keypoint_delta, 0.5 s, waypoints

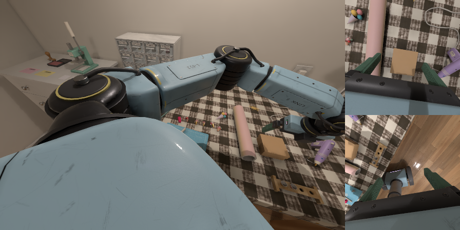R 467 266 -51, 0 100 0, 48 0 -88, 110. L 437 387 260, 12 92 38, 94 2 -33, 110. Camera 498, 0 73 68, 100 0 0

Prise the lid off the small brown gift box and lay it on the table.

R500500500 L511531487502496512498499499
